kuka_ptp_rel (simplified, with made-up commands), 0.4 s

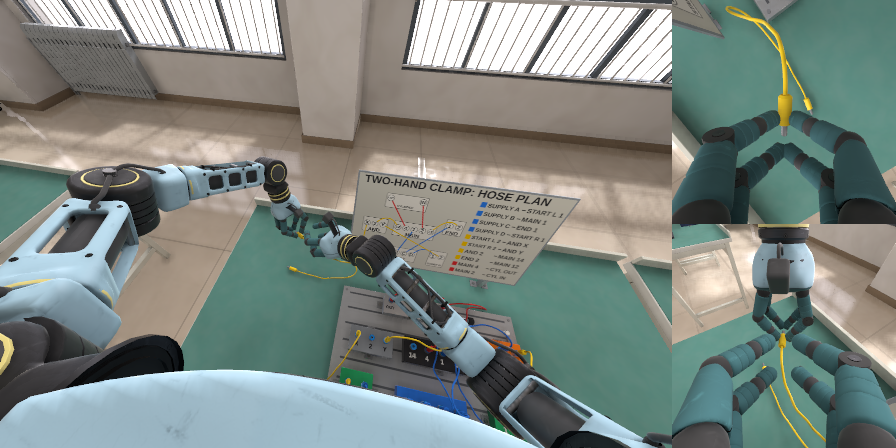R joints 18 10 -52 101 25 -45 87, 458 137 252, 45 72 -53, 84 -54 0, 15, tips 19 -16 131, 19 15 131, -19 15 131, -19 -15 131. L joints 77 40 -104 70 103 -67 -10, 511 224 177, -15 -21 -97, -81 59 0, 6, tips 19 11 130, 19 -10 130, -19 -5 130, -19 5 130. Torso joints 900. Base. Camera 127 16 779, 58 11 -81, 18 -98 0

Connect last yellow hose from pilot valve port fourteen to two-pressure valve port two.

R: PTP_REL {A1 -0.81, A2 -2.37, A3 -0.10, A4 -3.25, A5 -2.52, A6 2.40, A7 0.53}
R: GRIP(15.1)
L: PTP_REL {A1 -0.40, A2 -0.27, A3 0.43, A4 -1.04, A5 0.70, A6 -0.41, A7 -0.86}
L: GRIP(0.0)
